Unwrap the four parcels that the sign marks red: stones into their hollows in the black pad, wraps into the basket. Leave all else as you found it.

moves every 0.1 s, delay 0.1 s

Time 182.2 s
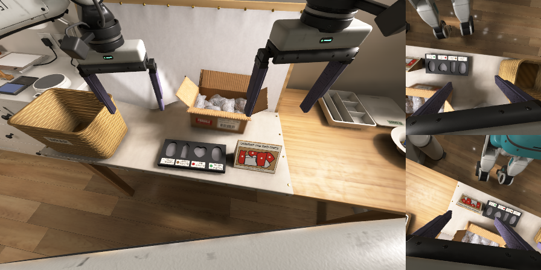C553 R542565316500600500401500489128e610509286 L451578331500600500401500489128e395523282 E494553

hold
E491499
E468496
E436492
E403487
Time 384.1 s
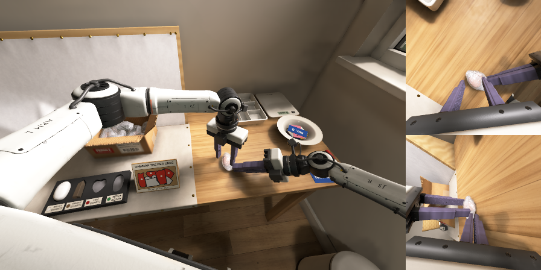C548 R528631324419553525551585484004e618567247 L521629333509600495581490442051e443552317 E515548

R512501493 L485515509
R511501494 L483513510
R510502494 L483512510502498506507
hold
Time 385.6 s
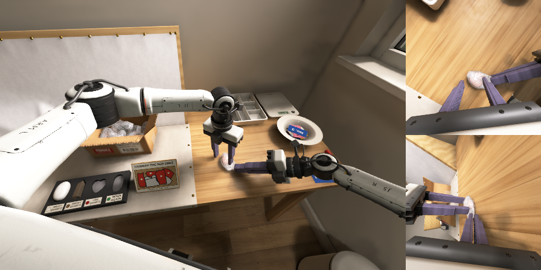C548 R530630323418551526549586486004e619568245 L519630334512599494579487441055e440551317 E515548

hold
hold
R514506492 L477513514
L475512516
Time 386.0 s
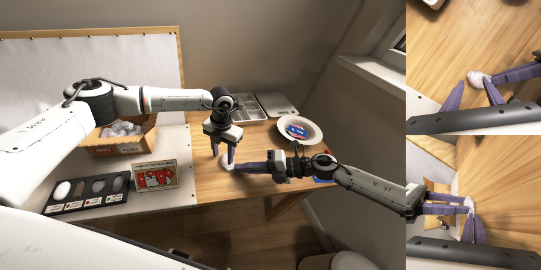C548 R530630323418551526549586486004e619567245 L518630334512599494579487441055e439551317 E515548

R515507491 L473512517
L473512517
L474513517
hold
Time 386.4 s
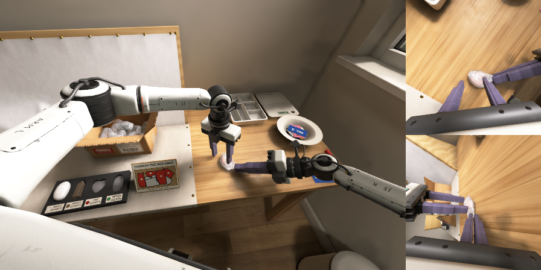C548 R530630323418550526548586486004e619567245 L517629334513599493579486440056e438551317 E515548

hold
hold
hold
hold
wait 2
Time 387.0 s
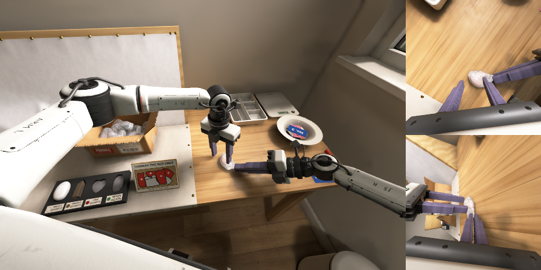C548 R530630323418550526548586486004e619567245 L517629335513599493579486440056e438551317 E515548

hold
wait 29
R516508491 L474514517
L472515519
R516509490 L470516520
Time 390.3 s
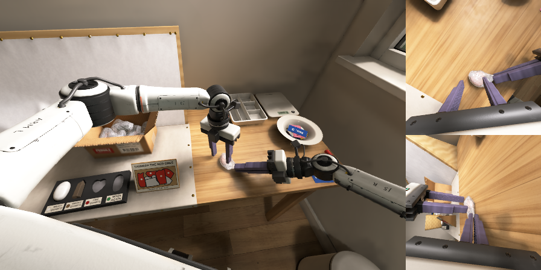C548 R530630323418550526548586486004e619567245 L517629335513599493579485440057e437551317 E515548

L469517520505496510490
L469517520
hold
hold
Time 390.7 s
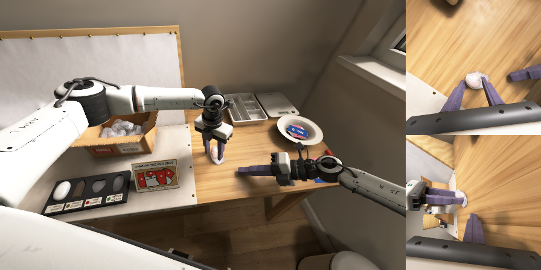C548 R533632321419553525550585484000e620566243 L509632340507600496581492442047e435551317 E515548

L497506501501499503503
hold
hold
R500501500500500500500 L500500500500500500500
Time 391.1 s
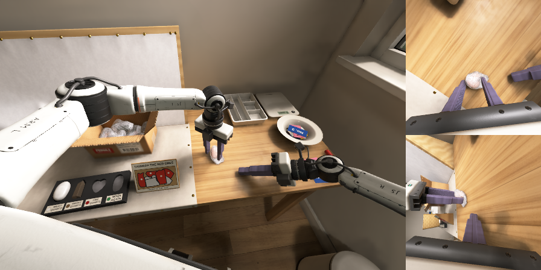C548 R533632321419553525550585484000e620566243 L509632340506600497581494442050e436551317 E515548

L501500500
hold
hold
hold
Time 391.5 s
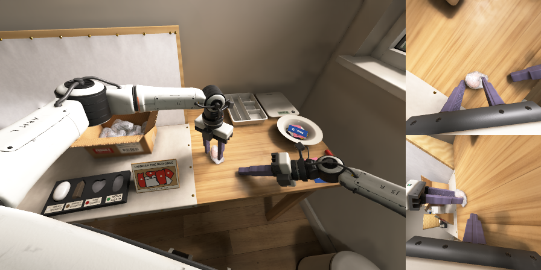C548 R533632320419553525550585485000e620566243 L509631340506600497581493442050e436550317 E515548

R500497501500500500520 L499503500503499505500
R500493500 L499503501506499510460
R500490501 L499503501504499508460
R500492501 L498504500501499503460
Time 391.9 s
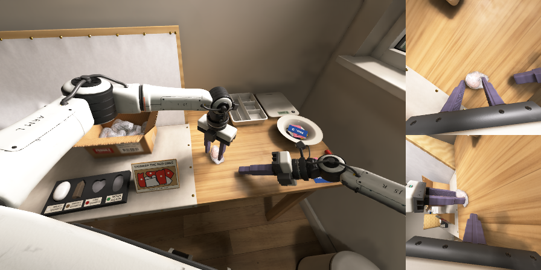C548 R533630320419553525550585485000e621565243 L509631340498600502582503442050e439549317 E515548

R500495501 L498504500
hold
L498504501500500501490
L498505501500500501490
